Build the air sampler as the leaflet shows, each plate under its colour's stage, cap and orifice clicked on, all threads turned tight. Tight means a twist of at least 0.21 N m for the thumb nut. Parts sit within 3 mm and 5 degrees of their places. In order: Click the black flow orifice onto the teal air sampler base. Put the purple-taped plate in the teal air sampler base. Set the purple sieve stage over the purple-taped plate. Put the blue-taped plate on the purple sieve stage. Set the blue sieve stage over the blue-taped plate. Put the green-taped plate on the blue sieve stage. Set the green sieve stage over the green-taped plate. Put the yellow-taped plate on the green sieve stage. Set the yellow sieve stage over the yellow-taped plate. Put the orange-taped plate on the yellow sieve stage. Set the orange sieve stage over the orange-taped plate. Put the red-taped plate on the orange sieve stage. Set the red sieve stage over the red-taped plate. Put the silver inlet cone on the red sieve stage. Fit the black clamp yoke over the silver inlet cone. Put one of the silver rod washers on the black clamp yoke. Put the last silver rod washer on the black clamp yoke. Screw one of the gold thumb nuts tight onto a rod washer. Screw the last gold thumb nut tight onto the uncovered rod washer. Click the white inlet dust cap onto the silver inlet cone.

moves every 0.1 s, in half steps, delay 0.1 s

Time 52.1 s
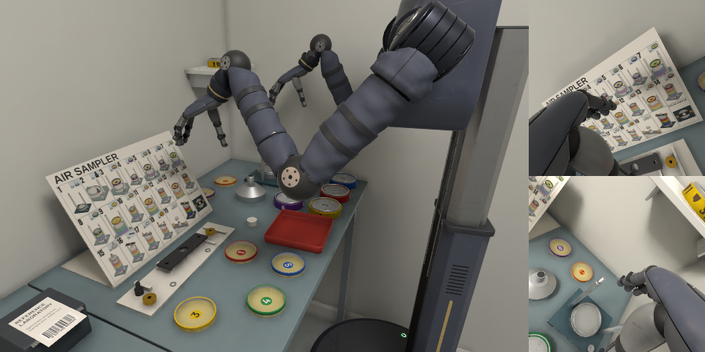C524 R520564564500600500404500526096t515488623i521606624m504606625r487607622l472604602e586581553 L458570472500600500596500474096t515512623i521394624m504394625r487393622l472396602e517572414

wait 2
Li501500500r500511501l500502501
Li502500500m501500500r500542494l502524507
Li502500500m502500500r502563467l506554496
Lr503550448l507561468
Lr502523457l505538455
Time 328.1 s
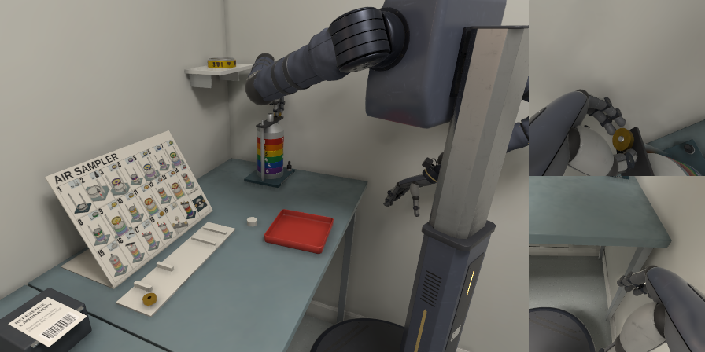C524 R618647519475593472441508580096t515488623i521606624m504606625r487607622l472604602e699553480 L511580597500600499469499405035t519479624i524428625m506430624r490458559l478459553e497540496

Lt498499500r500500504l501502504
Lr500500502l501502503
Lr500500502l501501503
Lt499500500r500500502
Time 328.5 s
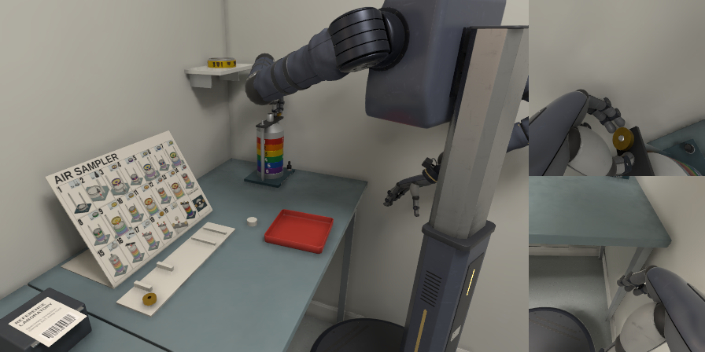C524 R618647519475593472441508580096t515488623i521606624m504606625r487607622l472604602e699553480 L510580597500600499469499405035t516478624i524428625m506428625r490459564l479462558e497540496

L500500500500502500500r500500502e507508502
Lr500501501e518520503
L500500500500502500500l500500501e527528504
Le529526507
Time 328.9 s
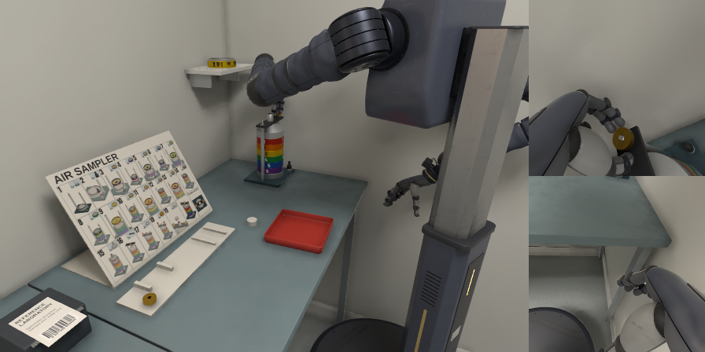C524 R618647519475593472441508580096t515488623i521606624m504606625r487607622l472604602e699553480 L510580597500600499468499405035t515478624i524428625m506428625r490460566l479461559e500543497

Le531526506
Le531524506
Le525518506
hold
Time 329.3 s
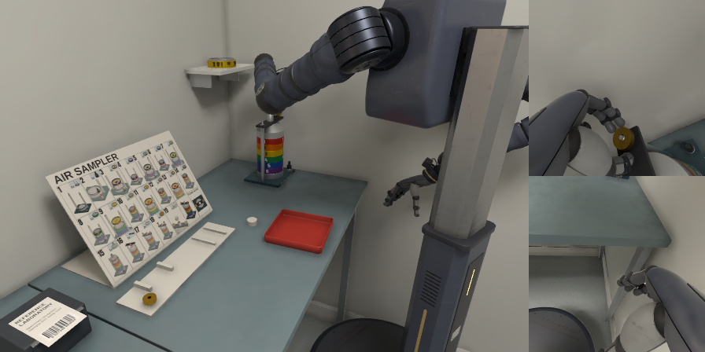C524 R618647519475593472441508580096t515488623i521606624m504606625r487607622l472604602e699553480 L510580597500600499468499405035t515478624i524428625m506428625r490460566l479461560e506548498

hold
hold
L503474497e485486497
L501452489500498500500t500503500i500497500m500496500e472480494
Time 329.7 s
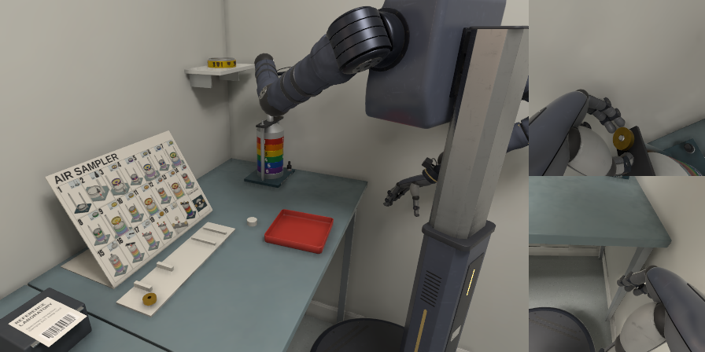C524 R618647519475593472441508580096t515488623i521606624m504606625r487607622l472604602e699553480 L510579597500600499468499405035t515478624i524428625m506428625r490460566l479461560e505547498

L487446462500492500500
L474454429500484500500
L463470406500480500500
L459488397499478498500e446534413
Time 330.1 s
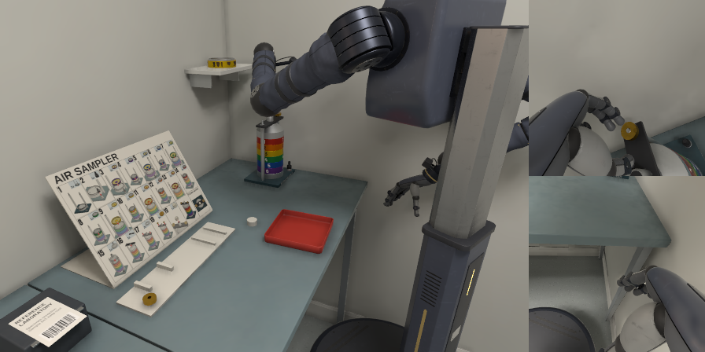C524 R618647519475593472441508580096t515488623i521606624m504606625r487607622l472604602e699553480 L507568587499600500475500403041t515481624i524425625m506425625r490460566l479461560e496551488

L459502394499478498500
L460508396499478498500
L460516396499482498500
L461522398497484500500
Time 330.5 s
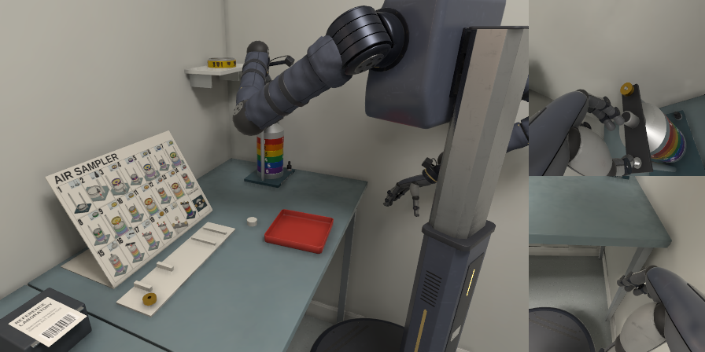C524 R618647519475593472441508580096t515488623i521606624m504606625r487607622l472604602e699553480 L498569564500600500492500400041t515481624i524425625m506425625r490460566l479461560e487558467

L466524407497482500500
L469524417500478500500
L467530414500478500500
L463534406499478498500
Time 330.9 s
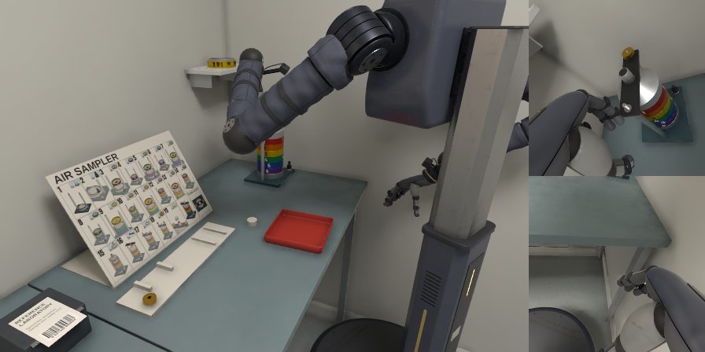C524 R618647519475593472441508580096t515488623i521606624m504606625r487607622l472604602e699553480 L490574544500600500506500400041t515481624i524425625m506425625r490460566l479461560e485563447

L462536402499478498500
L461536400498478501500
L461536400498480501500
L462536402499480498500
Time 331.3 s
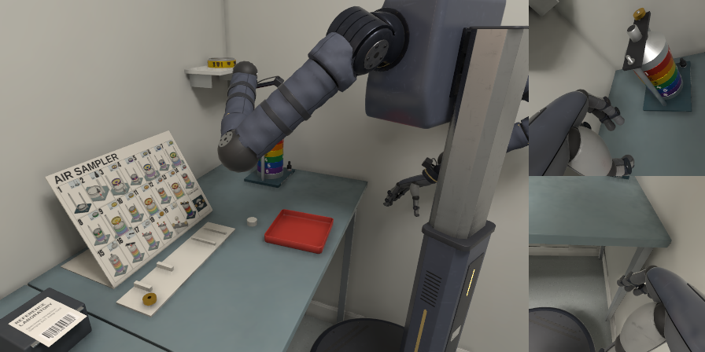C524 R618647519475593472441508580096t515488623i521606624m504606625r487607622l472604602e699553480 L482582523500600500522500403041t515481624i524425625m506425625r490460566l479461560e486562422

L462536402499478498500
L462536402500478500500
L464536401498480501500e531460398
L464536401498480501500e539460407
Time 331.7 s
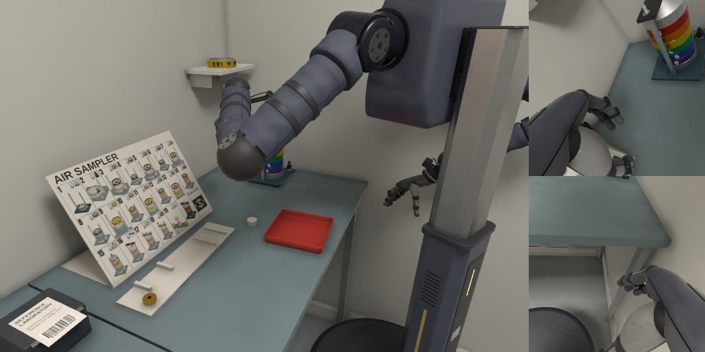C524 R618647519475593472441508580096t515488623i521606624m504606625r487607622l472604602e699553480 L473589502500600500538500407041t515481624i524425625m506425625r490460566l479461560e491554398

L464536401500478500500e546462414
L464538401499478498500e554472426
L463538399497478500500e561486438
L461538400498478501500
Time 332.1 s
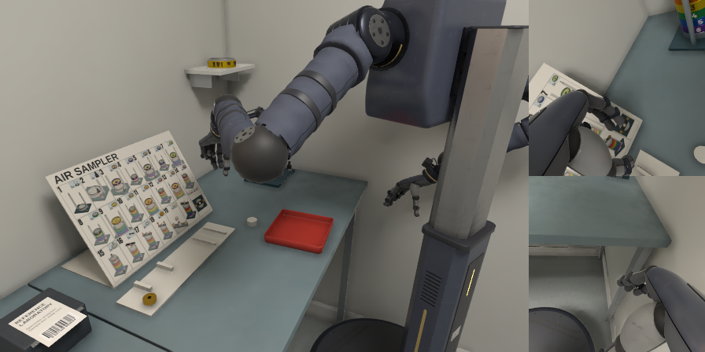C524 R618647519475593472441508580096t515488623i521606624m504606625r487607622l472604602e699553480 L465597480501600500552500414041t515481624i524425625m506425625r490460566l479461560e502548381

L461538400498480501500
L464536401498480501500
L464536401497478500500
L464536401499478498500
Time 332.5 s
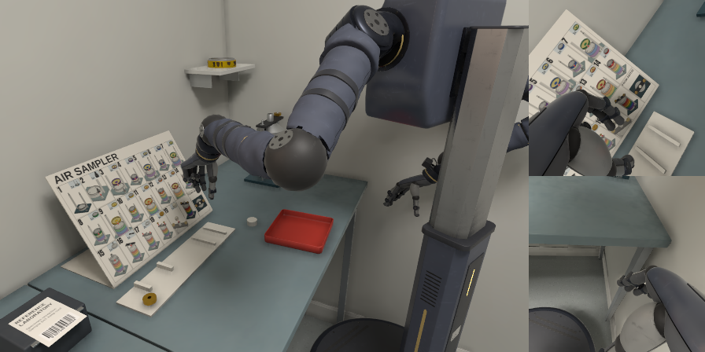C524 R618647519475593472441508580096t515488623i521606624m504606625r487607622l472604602e699553480 L456605459500600500565500424041t515481624i524425625m506425625r490460566l479461560e515547372

L462536402500480500500
L462536402498480501500
L462536402498478501500e534504491
L462536402500478500500e529508495
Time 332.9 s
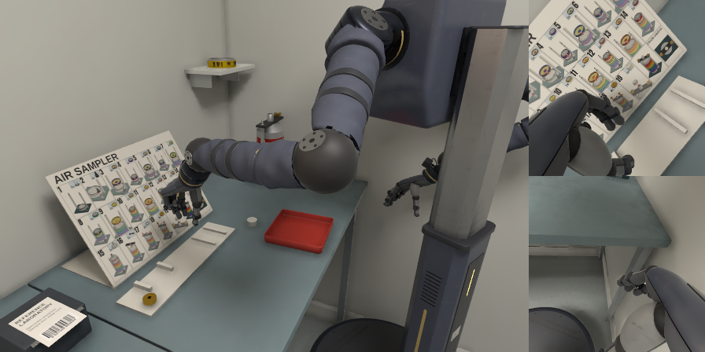C524 R618647519475593472441508580096t515488623i521606624m504606625r487607622l472604602e699553480 L448613437501600500576499435041t515481624i524425625m506425625r490460566l479461560e524546368

L462536402500478500500e522508498
L462534402498478501500e522522508
L464534404498480501500e517526512
L467532411500482500500
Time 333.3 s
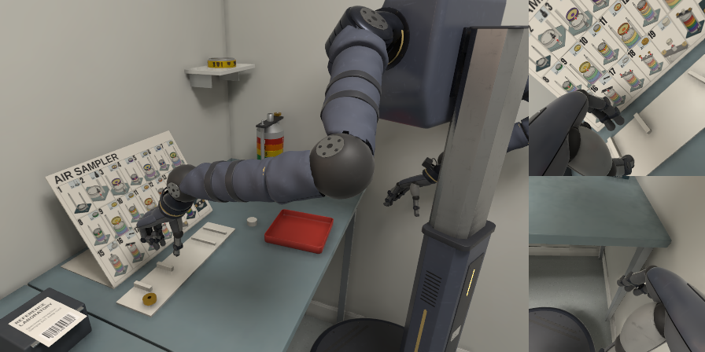C524 R618647519475593472441508580096t515488623i521606624m504606625r487607622l472604602e699553480 L439620416501600500586500448041t515481624i524425625m506425625r490460566l479461560e528550369

L472526430500484500500
L480518452498490501500
L491508476498494501500
hold
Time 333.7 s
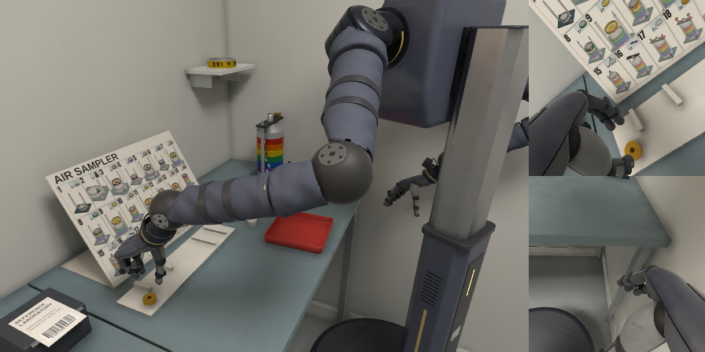C524 R618647519475593472441508580096t515488623i521606624m504606625r487607622l472604602e699553480 L434626402501600500590499457041t515481624i524425625m506425625r490460566l479461560e527551370

L500500500
L500500500
L500504500
L500520500
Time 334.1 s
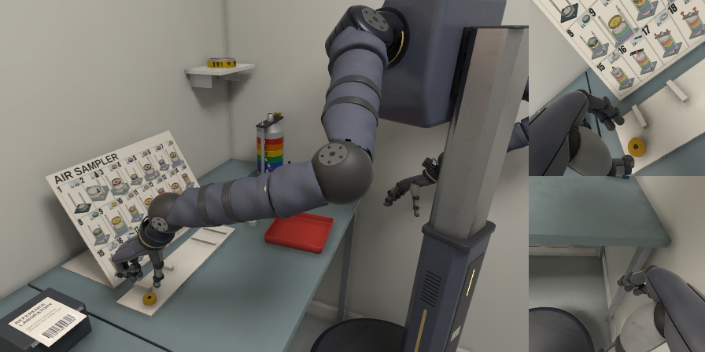C524 R618647519475593472441508580096t515488623i521606624m504606625r487607622l472604602e699553480 L434626402500600500591500458041t515481624i524425625m506425625r490460566l479461560e527551370

L502538499
L502544499
L502540499
L500534500
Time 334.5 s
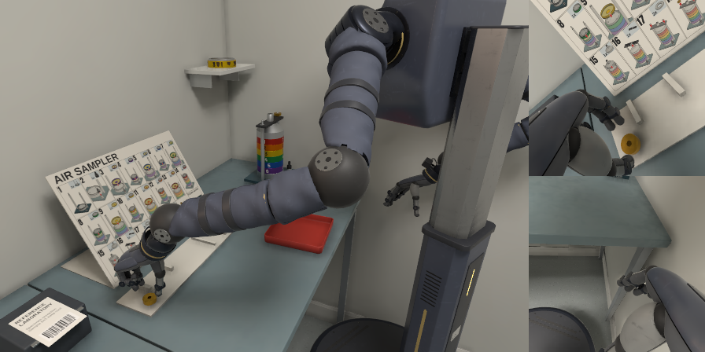C524 R618647519475593472441508580096t515488623i521606624m504606625r487607622l472604602e699553480 L434633402500600500591500458041t515481624i524425625m506425625r490460566l479461560e526554373

L500530500
L502518499
hold
hold
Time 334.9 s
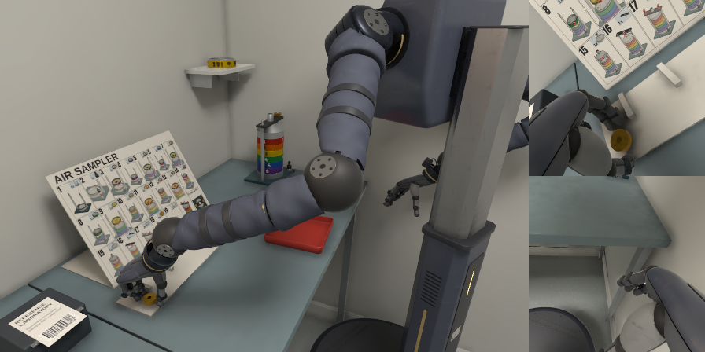C524 R618647519475593472441508580096t515488623i521606624m504606625r487607622l472604602e699553480 L434638401500600500591500458041t515481624i524425625m506425625r490460566l479461560e525556375

Lt500496500i500504500m500503500
Lt500495500m500504500
Li500504500m500504500
Lt500496500i500504500m500504500
Lt500497500i500504500m500504500
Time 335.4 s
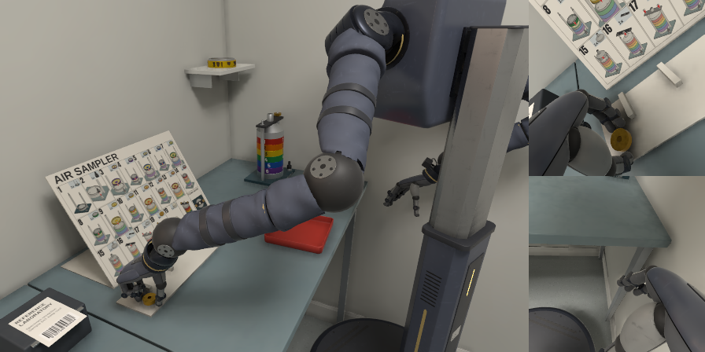C524 R618647519475593472441508580096t515488623i521606624m504606625r487607622l472604602e699553480 L434638401500600500591500458032t515476624i524429625m506429625r490460566l479461560e525556375

Lt500497500i500504500m500504500
Lt500497500i500504500m500504500
Lt500497500i500504500m500504500
Lt500501500i499500500m500504500
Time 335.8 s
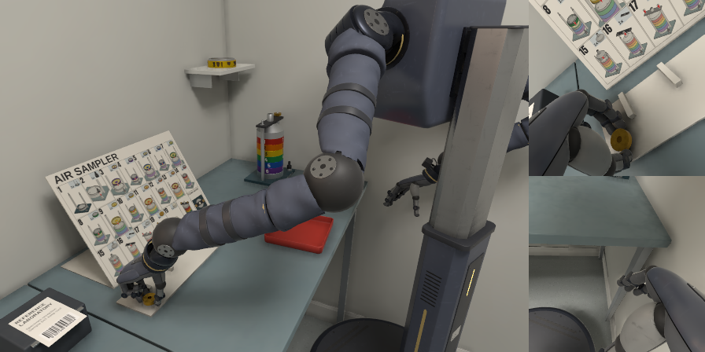C524 R618647519475593472441508580096t515488623i521606624m504606625r487607622l472604602e699553480 L434638401500600500591500458025t515474624i524434625m506433625r490460566l479461560e525556375

Lt500498500i499501500m501500500
Lt501493498i499503499m500501499r500500499l500499499
Lt501487497i500505498m500503498r500500497l501500497
Lt501489497l501500497
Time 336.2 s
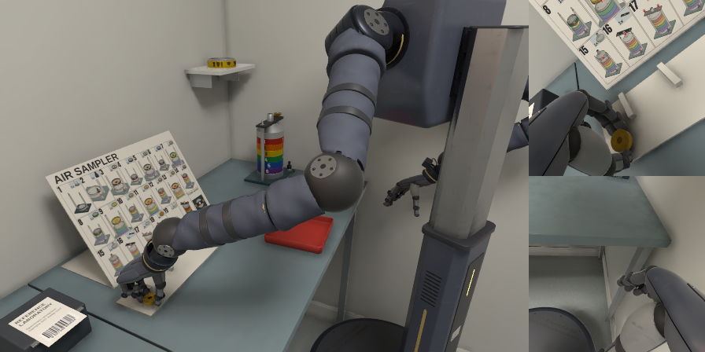C524 R618647519475593472441508580096t515488623i521606624m504606625r487607622l472604602e699553480 L434638401500600500591500458024t515473624i523434625m506434625r490460565l479461559e525556375

Li499506499m500505499r500500497l501500497
Lr500500497l501500497
Lr500500497
Lt500490498i499507498m500505498r500500497l500500498
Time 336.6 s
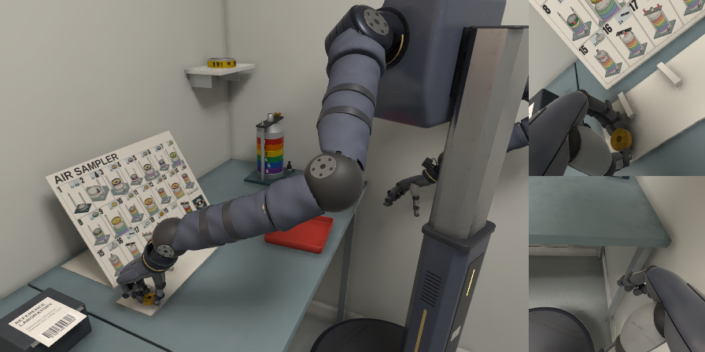C524 R618647519475593472441508580096t515488623i521606624m504606625r487607622l472604602e699553480 L434638401500600500591500458023t515472624i524434626m506434625r490460561l479461555e525556375

L500496500r500500497l500500498
L500476503t501489497l500499498
L503452510t501488497r500499498
L512436534500502500500l500499499
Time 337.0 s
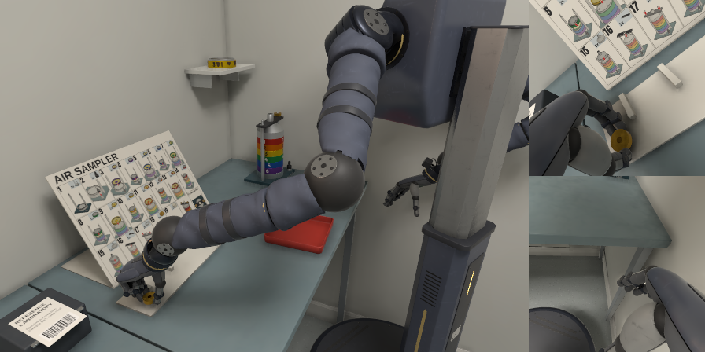C524 R618647519475593472441508580096t515488623i521606624m504606625r487607622l472604602e699553480 L434635402500600500591500458023t515473624i524435625m507435625r491460558l479460553e526554373

L522432559500504500500
L528442580500508500500r499499499l500499499
L533456592500510500500
L533464599500512500500
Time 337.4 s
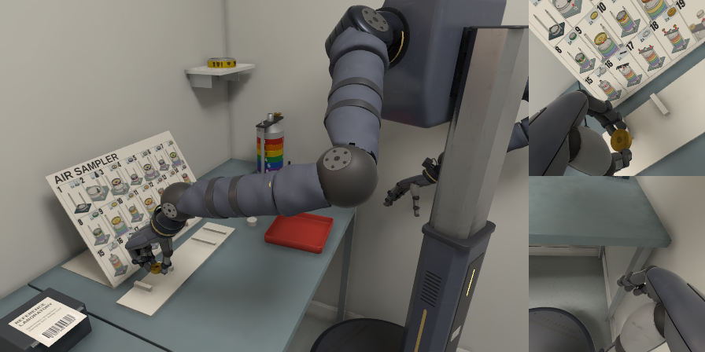C524 R618647519475593472441508580096t515488623i521606624m504606625r487607622l472604602e699553480 L439622415500600500589500454023t515473624i524435625m507435625r490459557l479459552e530553371

L535464601500510500500r500498499l500499499
L535464601500510500500
L536462602502510499500
L536462602502510499500
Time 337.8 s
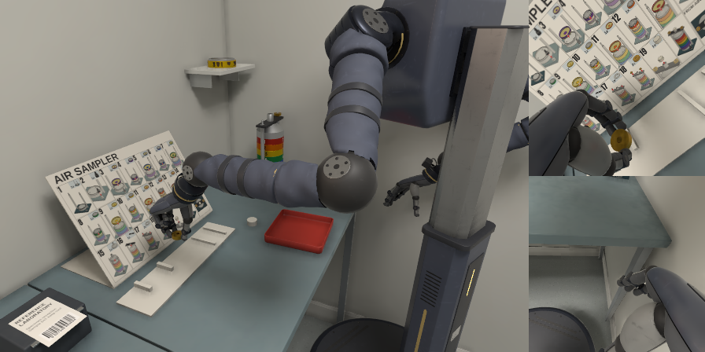C524 R618647519475593472441508580096t515488623i521606624m504606625r487607622l472604602e699553480 L447614437500600499585500447023t515473624i524435625m507435625r490457556l478458551e529557375

L536462602500510500500
L535464601500508500500
L535462601500508500500
L536462602502510499500
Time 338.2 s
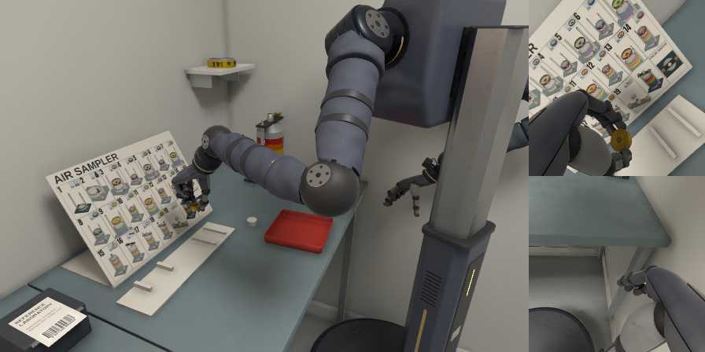C524 R618647519475593472441508580096t515488623i521606624m504606625r487607622l472604602e699553480 L455606459500600499581500442023t515473624i524435625m507435625r490457556l478458551e522563382

L536462602502510499500
L536464602499510498500
L536462602500510500500
L535462601500510500500
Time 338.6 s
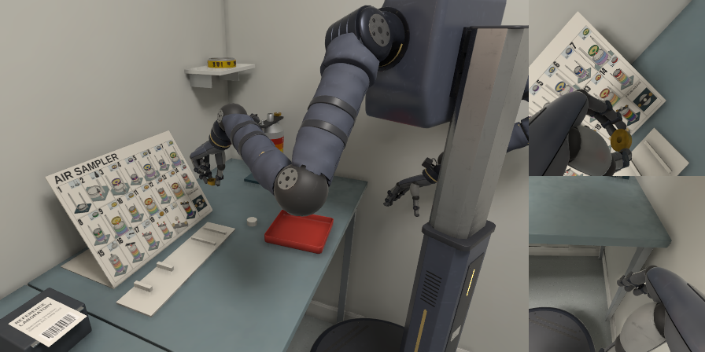C524 R618647519475593472441508580096t515488623i521606624m504606625r487607622l472604602e699553480 L463598481500600499577499436023t515473624i524435625m507435625r490457556l478458551e510569395

L535462601502510499500
L536462602502510499500
L536462602502510499500
L536462602500510500500
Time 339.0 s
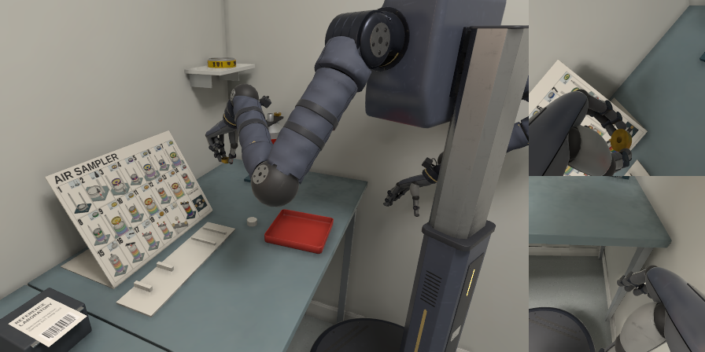C524 R618647519475593472441508580096t515488623i521606624m504606625r487607622l472604602e699553480 L471590503500600499572500431023t515473624i524435625m507435625r490457556l478458551e501574417

L536462602500510500500
L536462602500508500500
L536462602502508499500
L536462602502510499500
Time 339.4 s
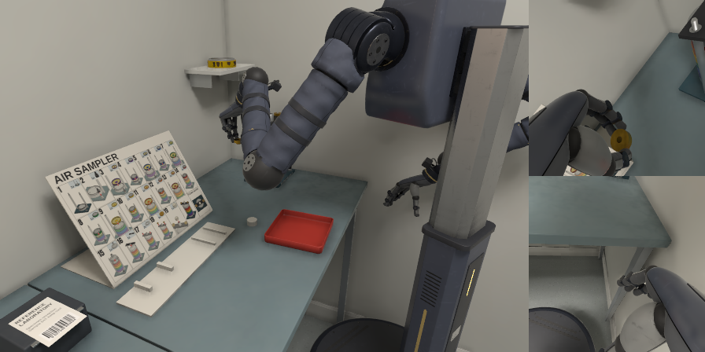C524 R618647519475593472441508580096t515488623i521606624m504606625r487607622l472604602e699553480 L479582525500600499567499426023t515473624i524435625m507435625r490457556l478458551e498575442

L535462601501510502500
L536462599501510502500
L536462599502510499500t502488497m499505498
L535466595502510499500
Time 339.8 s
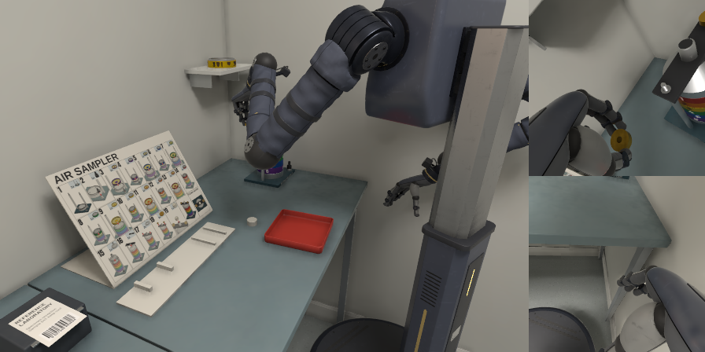C524 R618647519475593472441508580096t515488623i521606624m504606625r487607622l472604602e699553480 L487574547500600499561499421023t515473624i524435625m507435625r490457556l478458551e499570465

L530472586500510500500e500462574
L523486564e488464546
L514502543e485474523
L506506521503500500500e489488506
